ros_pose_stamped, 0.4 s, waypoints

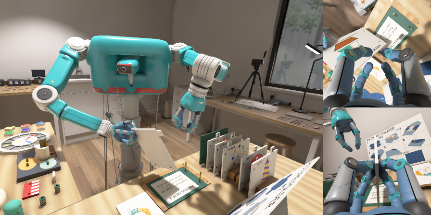R 467 5 186, 77 59 24, 39 -15 -91, 5, tips 0 -10 119, 9 0 119, 0 9 119, -10 0 119. L 535 171 240, -19 -18 -97, -28 95 -12, 25, tips 0 20 123, 20 0 123, 0 -19 123, -20 0 123. Base. Camera 1086 -28 477, -94 20 -29, 19 98 5
right_pose: {position: {x: 0.4671, y: 0.0050, z: 0.1859}, orientation: {x: -0.593, y: 0.169, z: -0.474, w: 0.628}}
right_gripper: {position: 0.0055}
right_thumb: {thumb_x: 0.0000, thumb_y: -0.0097, thumb_z: 0.1190}
right_index: {index_x: 0.0086, index_y: 0.0000, index_z: 0.1189}
right_middle: {middle_x: 0.0000, middle_y: 0.0092, middle_z: 0.1191}
right_ring: {ring_x: -0.0103, ring_y: 0.0000, ring_z: 0.1194}
left_pose: {position: {x: 0.5351, y: 0.1712, z: 0.2402}, orientation: {x: 0.135, y: -0.982, z: 0.078, w: 0.106}}
left_gripper: {position: 0.0254}
left_thumb: {thumb_x: 0.0000, thumb_y: 0.0195, thumb_z: 0.1232}
left_index: {index_x: 0.0197, index_y: 0.0000, index_z: 0.1234}
left_middle: {middle_x: 0.0000, middle_y: -0.0193, middle_z: 0.1228}
left_ring: {ring_x: -0.0195, ring_y: 0.0000, ring_z: 0.1233}
base: {forward: 0.0000, left: 0.0000, turn_left: 0.000}

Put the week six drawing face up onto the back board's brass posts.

right_pose: {position: {x: 0.5097, y: 0.0252, z: 0.1576}, orientation: {x: -0.553, y: 0.388, z: -0.277, w: 0.683}}
right_gripper: {position: 0.0000}
right_thumb: {thumb_x: 0.0000, thumb_y: 0.0039, thumb_z: 0.1100}
right_index: {index_x: -0.0129, index_y: 0.0000, index_z: 0.1028}
right_middle: {middle_x: 0.0000, middle_y: -0.0136, middle_z: 0.1019}
right_ring: {ring_x: 0.0136, ring_y: 0.0000, ring_z: 0.1021}
left_pose: {position: {x: 0.5365, y: 0.1764, z: 0.1983}, orientation: {x: -0.001, y: -0.996, z: -0.020, w: 0.083}}
left_gripper: {position: 0.0255}
left_thumb: {thumb_x: 0.0000, thumb_y: 0.0196, thumb_z: 0.1227}
left_index: {index_x: 0.0199, index_y: 0.0000, index_z: 0.1235}
left_middle: {middle_x: 0.0000, middle_y: -0.0197, middle_z: 0.1229}
left_ring: {ring_x: -0.0196, ring_y: 0.0000, ring_z: 0.1232}
